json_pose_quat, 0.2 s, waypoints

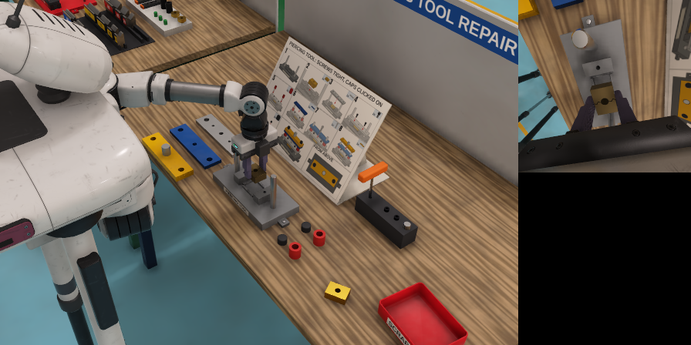R 643 127 93, 0 0 -100, 100 0 0, 36. Base. Camera -26 -871 1140, 42 62 -66, 82 -57 -1
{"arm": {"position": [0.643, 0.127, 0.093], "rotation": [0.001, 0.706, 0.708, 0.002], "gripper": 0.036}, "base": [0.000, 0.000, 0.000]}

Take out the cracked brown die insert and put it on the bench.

{"arm": {"position": [0.663, 0.104, 0.119], "gripper": 0.000}}
